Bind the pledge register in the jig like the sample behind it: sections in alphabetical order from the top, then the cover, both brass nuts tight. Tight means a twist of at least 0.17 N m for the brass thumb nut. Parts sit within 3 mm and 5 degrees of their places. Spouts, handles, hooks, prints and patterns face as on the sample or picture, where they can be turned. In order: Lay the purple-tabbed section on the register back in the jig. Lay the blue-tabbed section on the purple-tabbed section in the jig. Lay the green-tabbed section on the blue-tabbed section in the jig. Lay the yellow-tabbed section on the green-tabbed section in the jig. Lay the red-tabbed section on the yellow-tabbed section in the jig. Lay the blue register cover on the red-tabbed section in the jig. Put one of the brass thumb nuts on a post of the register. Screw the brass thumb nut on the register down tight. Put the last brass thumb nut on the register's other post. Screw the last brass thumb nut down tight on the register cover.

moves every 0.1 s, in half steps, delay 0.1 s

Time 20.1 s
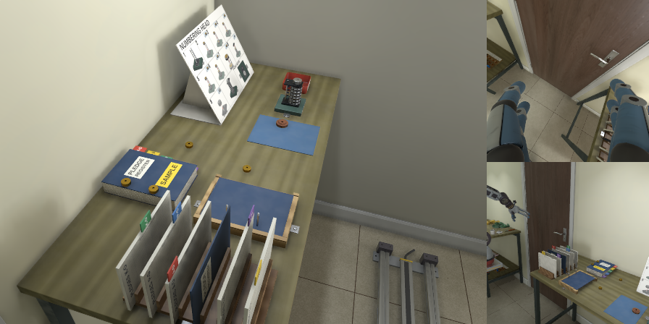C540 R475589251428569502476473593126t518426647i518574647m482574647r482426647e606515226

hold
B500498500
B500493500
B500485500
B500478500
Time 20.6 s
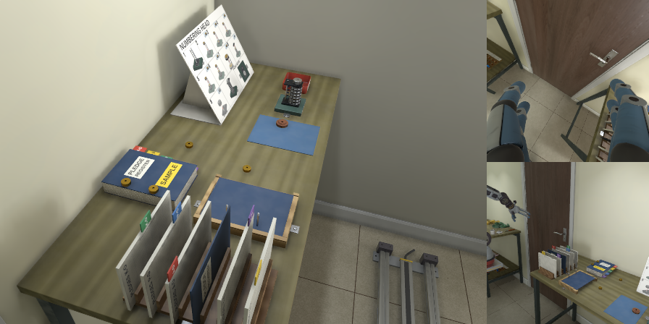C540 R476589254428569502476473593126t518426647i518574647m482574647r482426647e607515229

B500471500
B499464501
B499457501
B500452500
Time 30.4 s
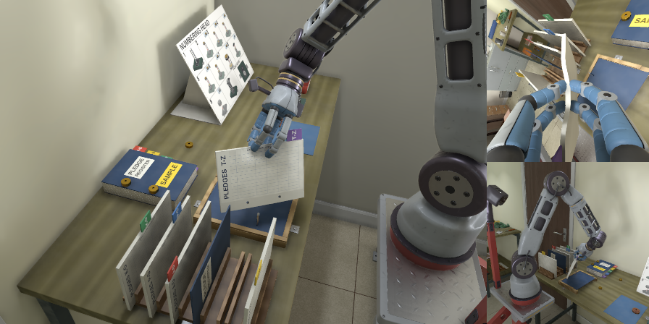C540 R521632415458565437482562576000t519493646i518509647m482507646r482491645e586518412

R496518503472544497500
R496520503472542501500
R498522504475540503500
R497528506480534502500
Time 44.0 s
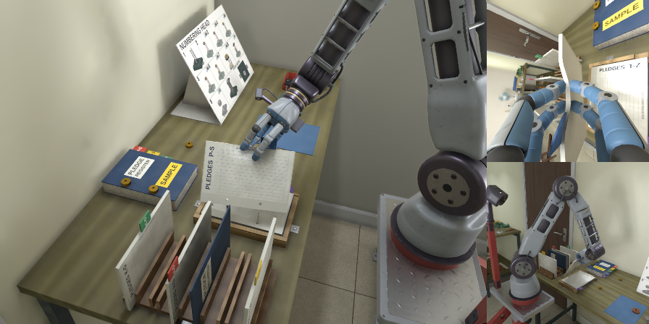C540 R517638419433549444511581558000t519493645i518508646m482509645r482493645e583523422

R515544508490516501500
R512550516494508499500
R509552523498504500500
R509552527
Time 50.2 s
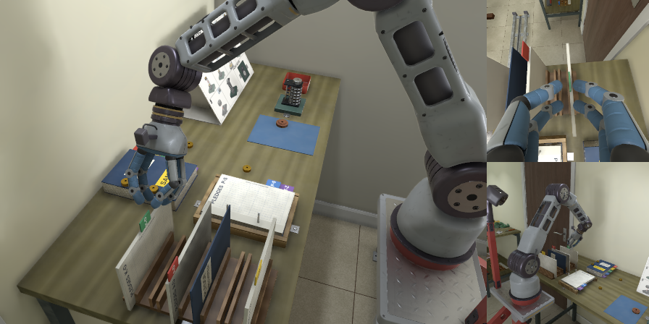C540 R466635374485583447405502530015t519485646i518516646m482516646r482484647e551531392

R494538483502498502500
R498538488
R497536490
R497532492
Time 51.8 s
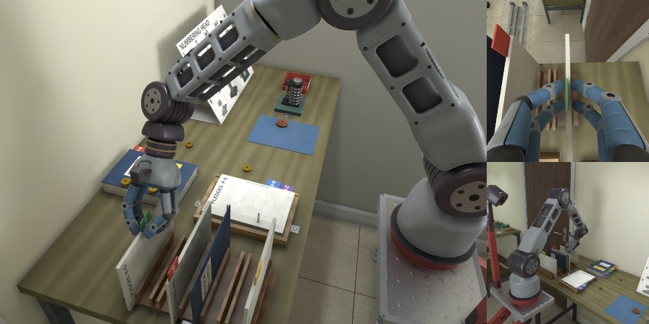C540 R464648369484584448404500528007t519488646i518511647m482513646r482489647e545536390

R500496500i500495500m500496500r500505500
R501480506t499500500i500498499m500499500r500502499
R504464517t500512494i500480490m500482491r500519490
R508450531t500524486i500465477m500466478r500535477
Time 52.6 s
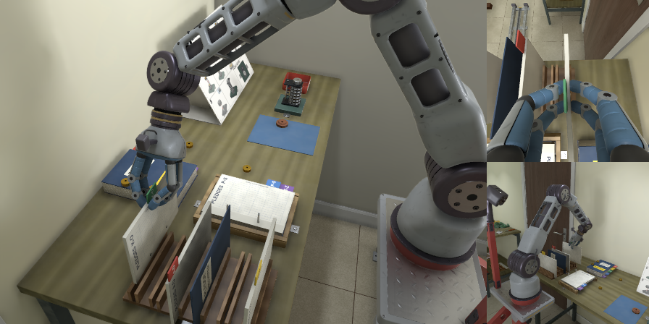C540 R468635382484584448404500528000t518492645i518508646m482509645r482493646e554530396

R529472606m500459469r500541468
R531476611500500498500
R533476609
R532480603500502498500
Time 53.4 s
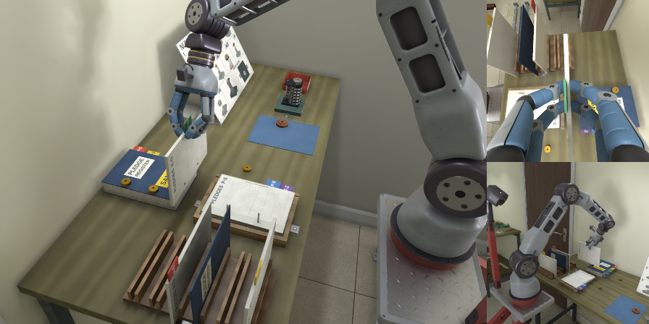C540 R482625423484583447407505536000t518492645i518508646m482509645r482493646e563529413

R537506507489540478500
R537510496487542478500
R537512494485542478500
R537510494483542478500
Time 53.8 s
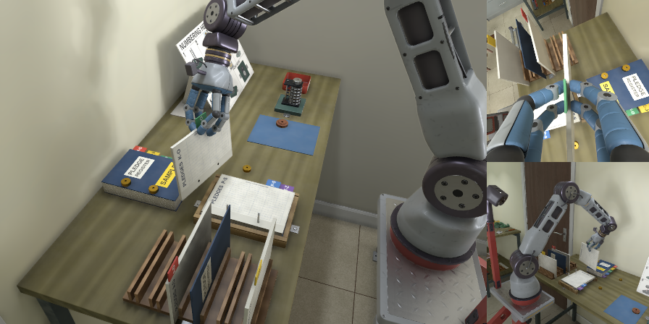C540 R490626424481581444424524560000t518492645i518508646m482509645r482493646e567526413

R539512495480544479500
R539514495478544481500
R539512495478544485500
R539514495477544487500
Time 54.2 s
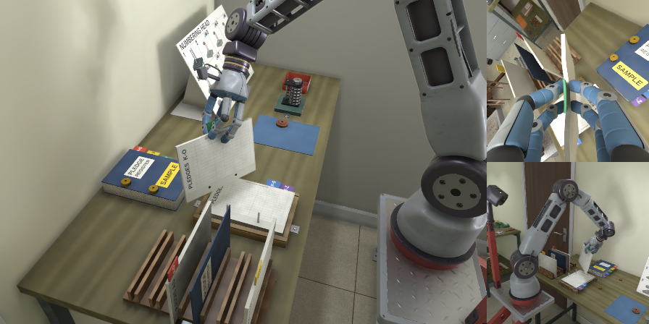C540 R498629422473575439452544576000t518492645i518508646m482509645r482493646e573524414

R539516493475544487500
R539516493473542491500
R539516493473542493500
R541516495474544495500
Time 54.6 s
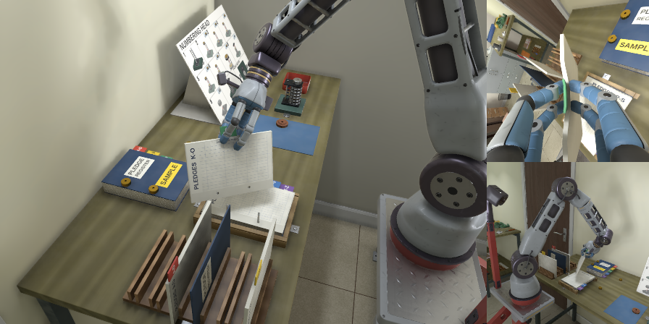C540 R506632421458565437481562576000t518492645i518508646m482509645r482493646e578522416

R541518493474544497500
R541518493472542499500
R537522493474540501500
R533528496478534501500
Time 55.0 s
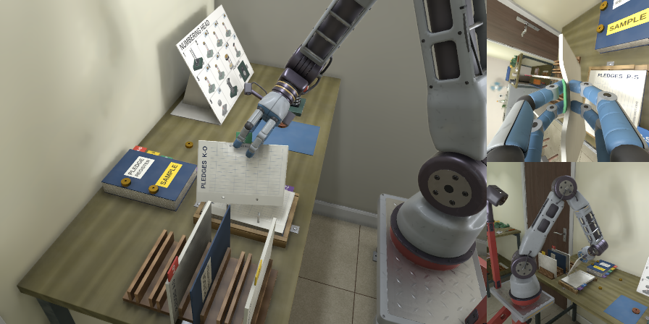C540 R514636419439553442506577564000t518492645i518508646m482509645r482493646e583522420

R526534499484526502500
R519542506490516501500
R514548514494508499500
R509552523496504500500
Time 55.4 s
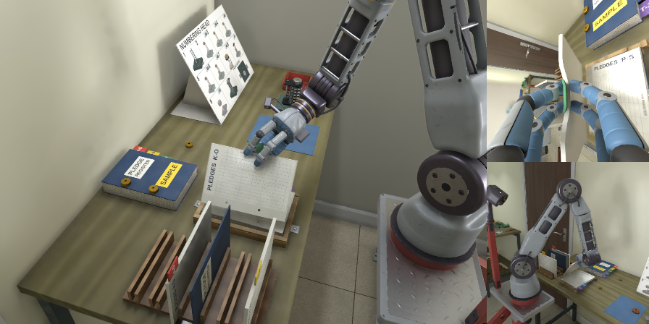C540 R519644420428546448515583553000t518492645i518508646m482509645r482493646e581527429

R509552527
R509552525
R509548523
R506538519
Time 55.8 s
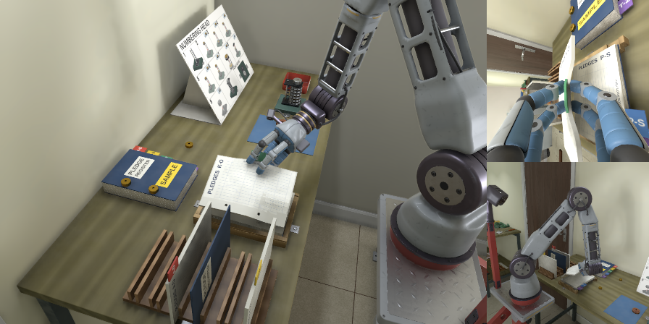C540 R521655426428546448516584552000t518492645i518508646m482509645r482493646e578536440

R504530513
R501518506
hold
hold
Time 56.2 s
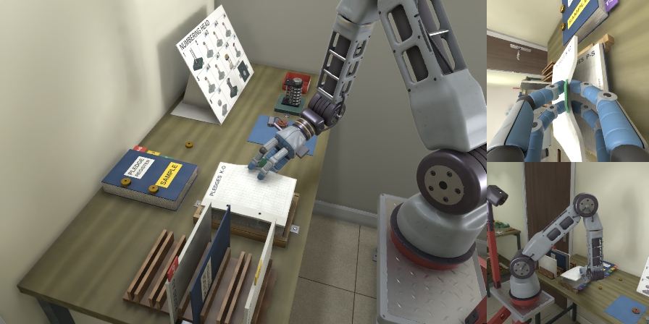C540 R522660429428546448516584552000t518492645i518508646m482509645r482493646e577540444

R500500502502502500500
R500500504502504500500
R501500506
R501502506
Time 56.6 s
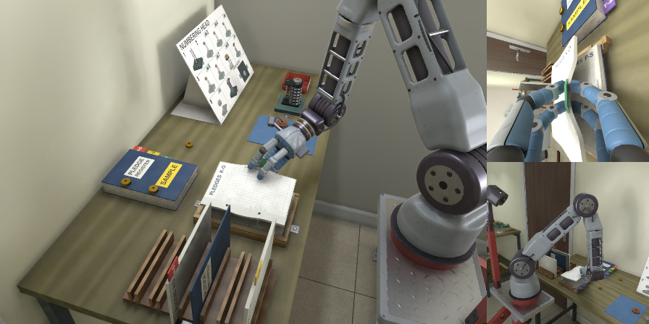C540 R521660429427546450517584552000t518492645i518508646m482509645r482493646e577540444

R501502506
R501502506
R501506504i499458467m499459469r499540469
R502510502
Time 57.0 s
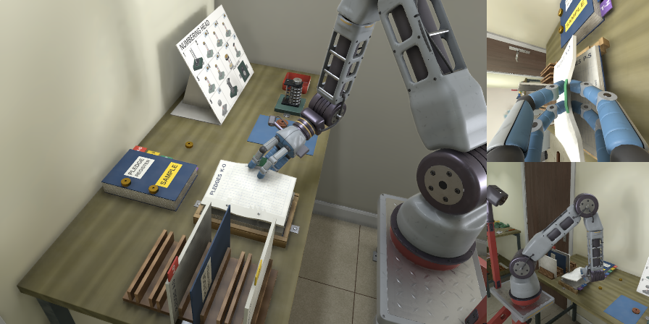C540 R522661431427546450517583552000t518492645i518508646m482509645r482493646e577541445

R502512500
R500516500
R500520498
R500522498
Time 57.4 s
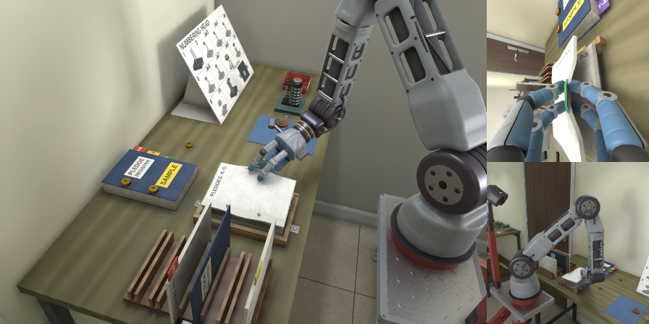C540 R522664431427546450517583552000t518492645i518508646m482509645r482493646e576544447

R500520498
R500516500
R500508500
hold
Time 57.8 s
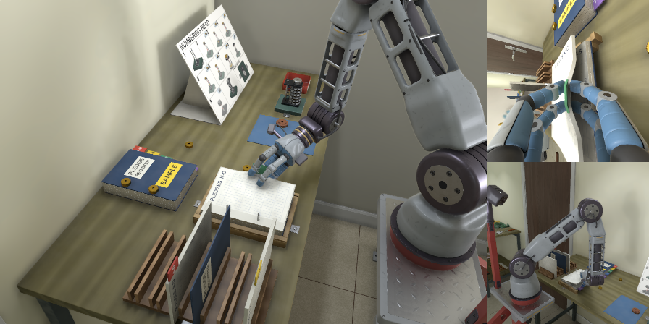C540 R522668431427546450517584552000t518492645i518508646m482509645r482493646e575546450

hold
Rt500516491i499475486m499477487r499523487
R500500498t500499500i500499500m500499500r500501500
R500498500i500501500m500501500r500499500
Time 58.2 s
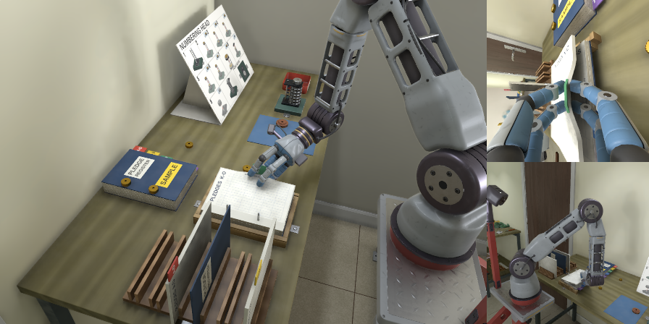C540 R522668431427546450517583553002t518491646i518508646m482510646r482492646e575546449

R500496502
R503498508t500500499i500500499m500500499
R506500517i500500499m500500499r500500499
R507498525t500496499i500502499m500503499r500497499
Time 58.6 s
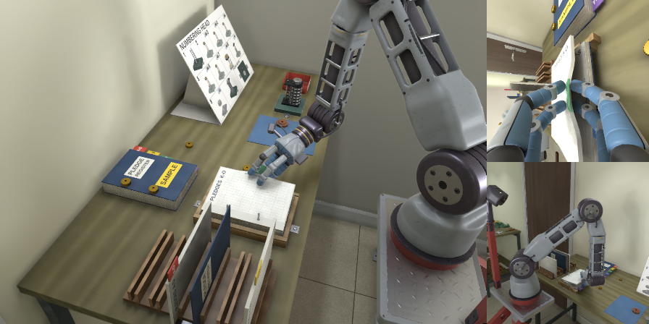C540 R522667432427546450517583553006t518490645i518511646m482511645r482490646e576546450

R506492531t500497500i500503499m500504500
R508480529t500498501i500502500m500504500
R509466525502496502500m500501500
R507452509505490505500t500501500m500499500
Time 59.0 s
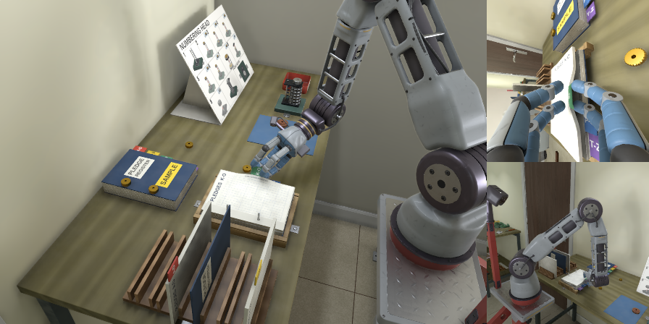C540 R524663438427546449516583553011t518487646i518514646m482515645r482487645e580543450

R503446488511484505500m500498500
R501444462517474510500
R499446441521466513500m500498500
R497448429523462513500
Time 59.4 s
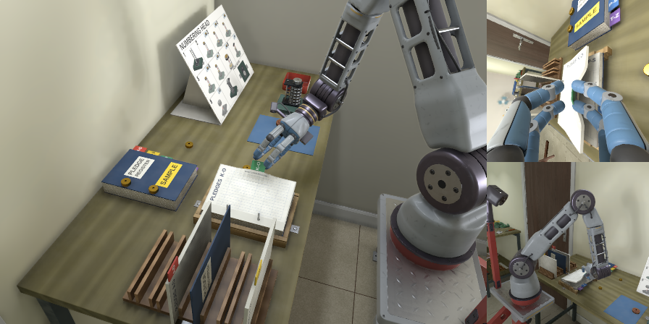C540 R525651431434548442500577564010t518487645i518514646m482514646r482487645e582533439

R497448423525460513500m500498500
R496450419526460515500
R496450419526460515500t500499500i500501500m500501500r500499500
R496450421524460515500t500498501r500497501
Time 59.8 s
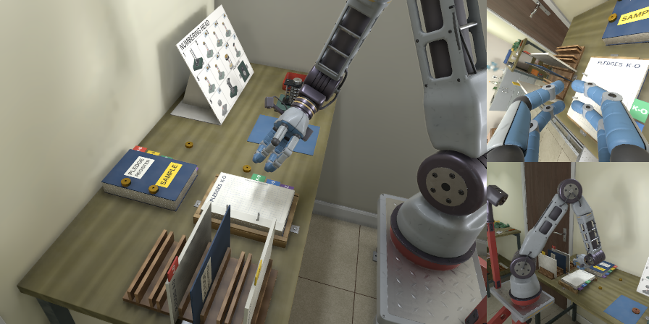C540 R524640413447555435471561574010t518487645i518514646m482513646r482487645e583523421

R496448421525458513500t500498501i500502501m500502501
R496452419527458513500t500498501m500502501
R496458419526460515500
R496472419524460515500
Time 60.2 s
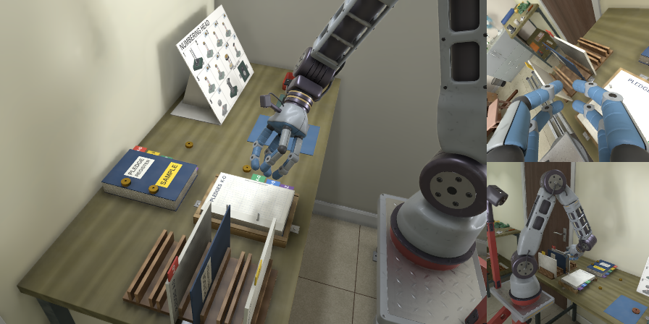C540 R524631395462563433443541571015t518485646i518516647m482515646r482485646e589514402

R496482419524460515500t500499500m500501500
R496494419526460515500
R496502419526460515500
R496508417525460513500
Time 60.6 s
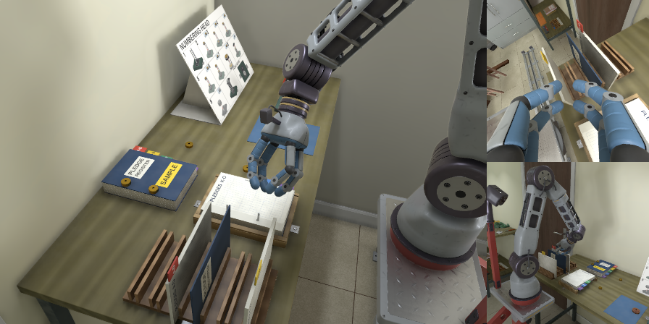C540 R524629377474573437420520556015t518484646i518516647m482516646r482485646e594512390

R496510419525460513500
R495514425523464513500
R496518433519470512500
R498524447515478508500
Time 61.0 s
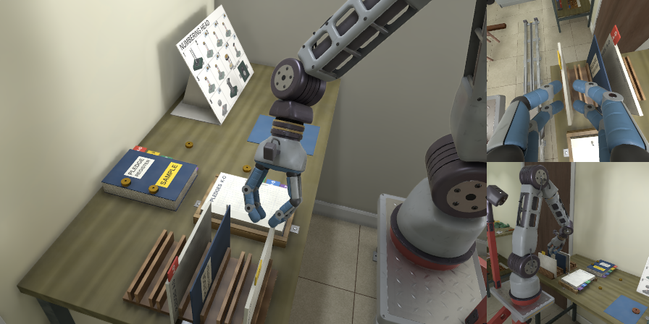C540 R523633361483582445406504535015t518484646i518516647m482516646r482485646e594511384

R497530461509486505500
R497534475504492502500
R498538484
R498540488
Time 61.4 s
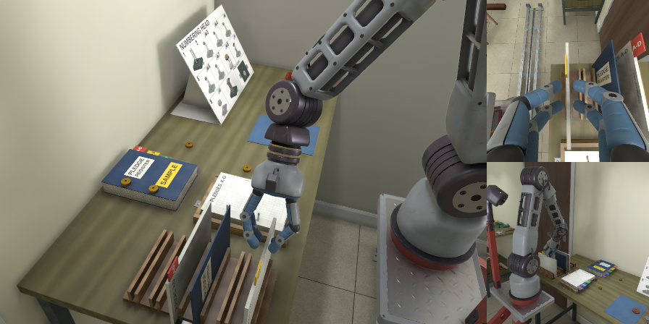C540 R522640355485584448404501528015t518484646i518516647m482516646r482485646e587513382

R497538490
R497532492
R499524492
R499512496
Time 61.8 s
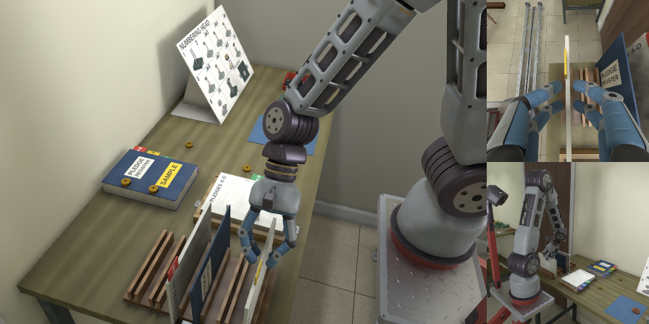C540 R522647352485584447404501528015t518484646i518516647m482516646r482485646e580515382

R500504500
R500500500
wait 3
Rt500503500i500496499m500497500r500503500
R500502500t500504500i500494499m500495500r500504500
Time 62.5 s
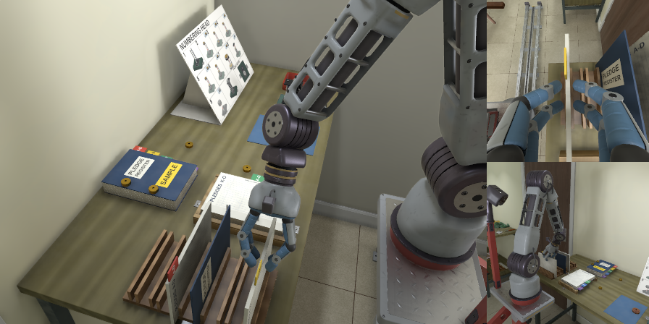C540 R522648352485584447404501528015t518484646i518516647m482516646r482485646e579515382

Rt500504500i500494500r500504500
R500502500t500504500i500495500m500495500r500504500
Rt500504500i500495500m500495500r500504500
R500496500t500499500i500499500m500495500r500505500
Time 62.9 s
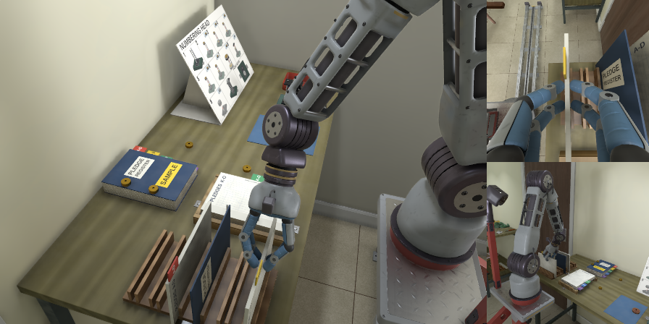C540 R522648352485584447404501528005t518489647i518510647m482511647r482489647e579515382

R501480506t500506497i500490496m500491496r500509496
R504464517t500519490i500473484m500474485r500526485
R508450531t500530482i500460471m500461471r500539471
R510446546t500531479i500458466m500458466r500542467
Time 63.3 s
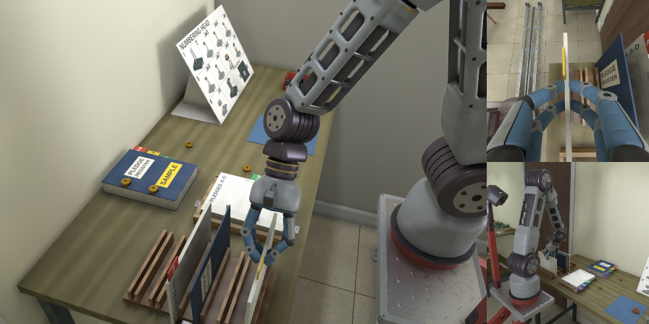C540 R522643355485584447404501528001t518491646i518508646m482508646r482491646e587513383

R516450564t500530480m500458467
R522458581m500459468r500541469
R528468596
R531474607
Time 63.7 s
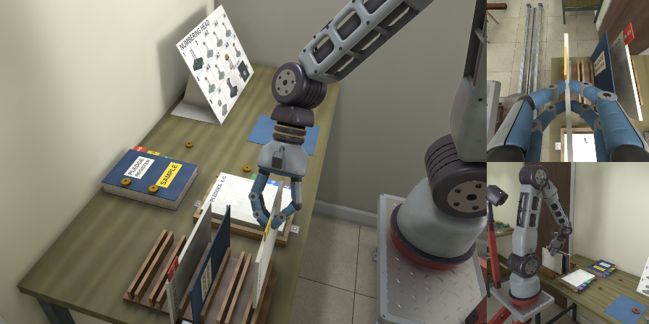C540 R527632370485584447404501528000t518492645i518508646m482508646r482492645e597510385

R531476611
R531478611
R527480604500502498500
R524482596499506496500
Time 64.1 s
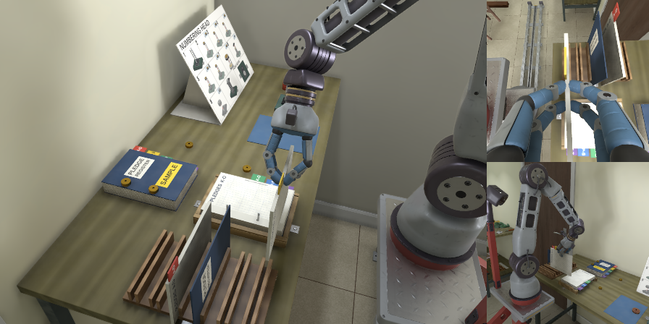C540 R534627394485584447404500529000t518492645i518508646m482508646r482492645e600510390

R514490578497514490500
R503496559496524485500
R492502535492534481500
R486508518489540478500
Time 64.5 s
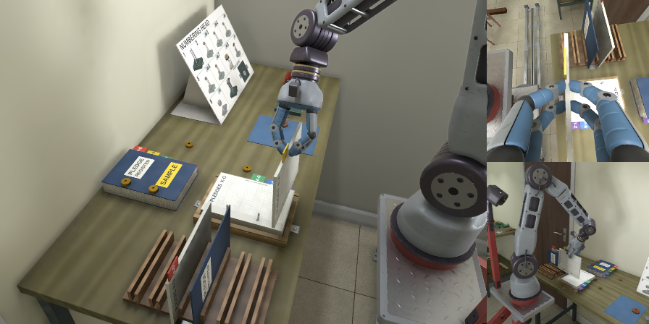C540 R536625409484583447409509541000t518492645i518508646m482508646r482492645e598511395

R482510512487542478500
R481512510485544478500
R481512510482544480500
R481514510480544481500
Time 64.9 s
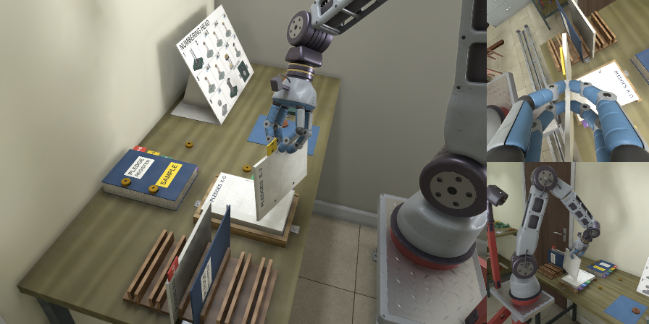C540 R532627411480580443430529565000t518492645i518508646m482508646r482492645e593513401

R483514510478544483500
R483514510478544485500
R485514510477544487500
R483514510475544489500
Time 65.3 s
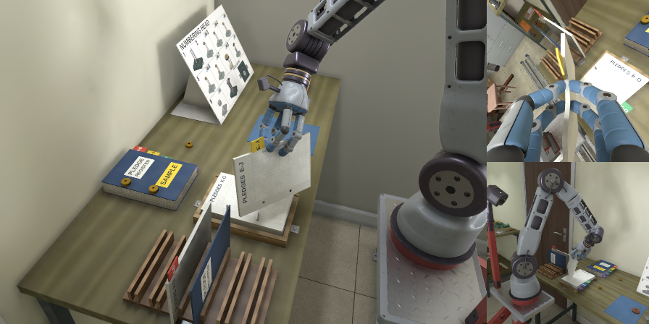C540 R528630414470573438459549577000t518492645i518508646m482508646r482492645e590516407

R483516508475544491500
R485516508475544493500
R485518508472544495500
R485518508472544499500
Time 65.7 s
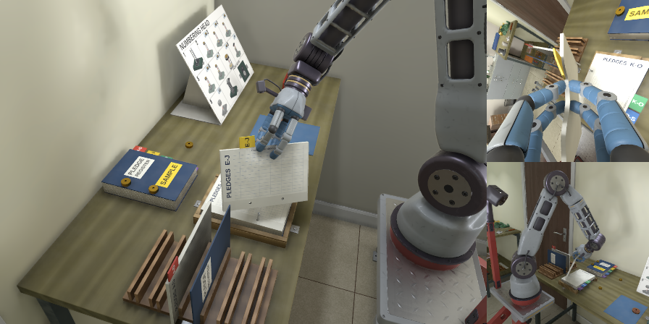C540 R524633416453563438489566575000t518492645i518508646m482508646r482492645e588518413

R485520506474544501500
R485520508476542501500
R489528509478536501500
R493534509484528502500
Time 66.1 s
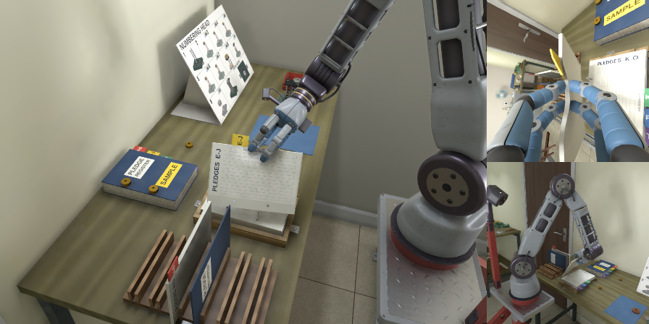C540 R519637418434551444510579560000t518492645i518508646m482508646r482492645e585522421

R498544514490518503500
R502548518494508501500
R505552523
R509552525500502500500
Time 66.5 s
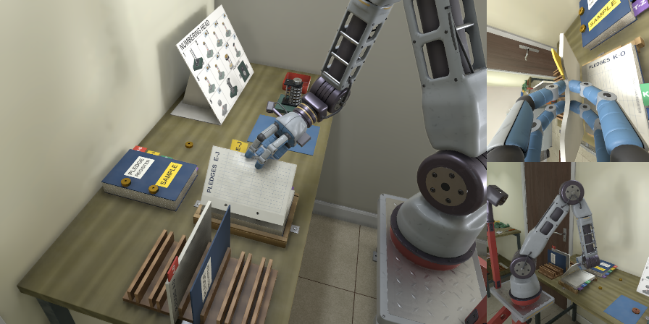C540 R519647422427546449516584552000t518492645i518508646m482508646r482492645e580530432

R509550527
R509544525
R505538521
R504530515
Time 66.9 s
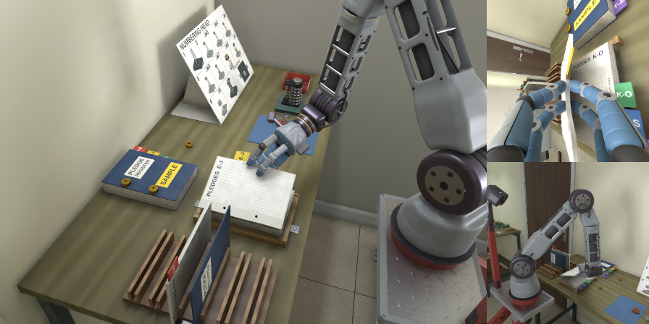C540 R521657427427546449516584552000t518492645i518508646m482508646r482492645e577538442

R503516506
R502504502
hold
hold
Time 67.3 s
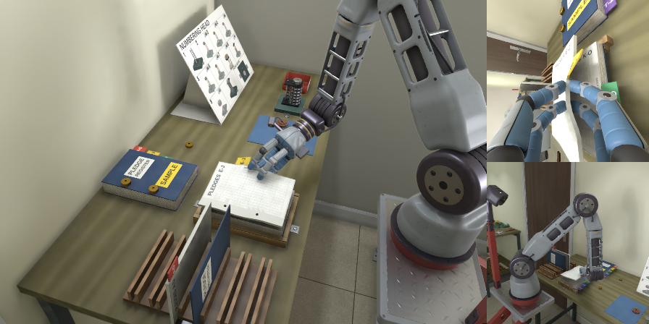C540 R521660429427546450516584552000t518492645i518508646m482508646r482492645e577540444

R501500504500498500500
R503502506500496500500
R503502508
R503502506
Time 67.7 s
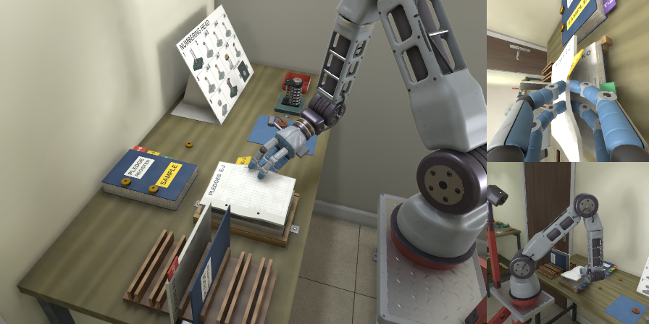C540 R522660430428546448515584553000t518492645i518508646m482508646r482492645e577540445

R503502506
R501502504
R500506502
R500510502
